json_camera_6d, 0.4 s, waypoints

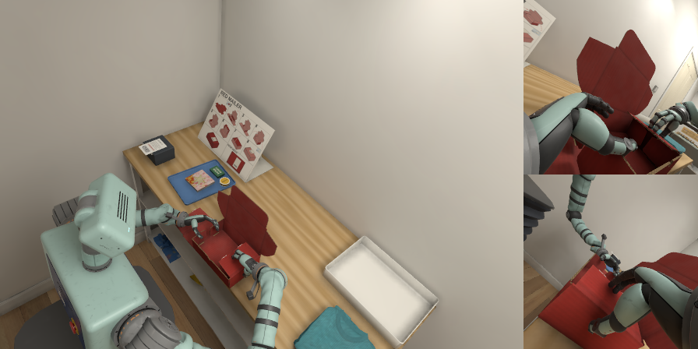R -82 340 1258, -35 39 85, -51 -84 18, 60, tips 13 3 104, 18 78 105, 4 75 105. L -212 232 1350, 59 68 -43, -80 48 -35, 58, tips 22 -6 105, 18 -76 106, 5 -77 105. Base. Camera 2012, 11 -70 -70
{"right": {"position": [-0.082, 0.340, 1.258], "rotation": [-0.784, 0.372, -0.498, -0.511, -0.841, 0.178], "gripper": 0.060, "thumb": [0.013, 0.003, 0.104], "index": [0.018, 0.078, 0.105], "middle": [0.004, 0.075, 0.105]}, "left": {"position": [-0.212, 0.232, 1.350], "rotation": [0.033, -0.558, -0.829, -0.805, 0.477, -0.354], "gripper": 0.058, "thumb": [0.022, -0.006, 0.105], "index": [0.018, -0.076, 0.106], "middle": [0.005, -0.077, 0.105]}, "base": [0.000, 0.000, 0.000]}

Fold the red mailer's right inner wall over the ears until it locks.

{"right": {"position": [-0.083, 0.345, 1.265], "rotation": [-0.783, 0.370, -0.500, -0.550, -0.787, 0.279], "gripper": 0.060, "thumb": [0.013, 0.003, 0.104], "index": [0.018, 0.076, 0.105], "middle": [0.003, 0.075, 0.105]}, "left": {"position": [-0.212, 0.236, 1.353], "rotation": [0.023, -0.554, -0.832, -0.805, 0.484, -0.344], "gripper": 0.060, "thumb": [0.013, -0.004, 0.105], "index": [0.018, -0.074, 0.106], "middle": [0.003, -0.076, 0.106]}, "base": [0.000, 0.000, -0.001]}
